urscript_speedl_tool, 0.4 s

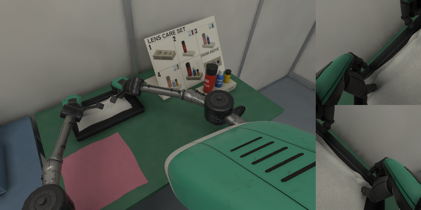R -217 682 750, -19 94 30, -65 -34 68, 17, tips 15 29 124, 15 79 127, 6 43 69, -10 41 62, -21 40 55. L -380 679 646, -20 93 30, 31 35 -88, 22, tips 15 -24 125, 15 -78 127, 6 -43 70, -10 -42 61, -21 -40 56. Base. Camera 707, -2 71 70, 100 3 0

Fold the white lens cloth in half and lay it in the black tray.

speedl(in_tool([0.001, 0.013, -0.055, 0.00, 0.00, 0.00]), a=5) # right
rq_move(68) # right
set_thumb([0.003, -0.052, -0.014]) # right
set_index([0.001, 0.014, -0.004]) # right
set_middle([0.000, 0.000, 0.000]) # right
set_ring([0.000, -0.001, 0.006]) # right
set_little([-0.001, 0.001, 0.004]) # right
speedl(in_tool([-0.005, -0.011, -0.056, 0.00, 0.00, 0.00]), a=5) # left
rq_move(89) # left
set_thumb([-0.001, 0.032, -0.008]) # left
set_index([-0.002, -0.009, -0.002]) # left
set_middle([0.000, -0.003, 0.009]) # left
set_ring([0.000, -0.001, 0.004]) # left
set_little([0.000, 0.000, 0.000]) # left
set_base([0.000, 0.000, 0.000])
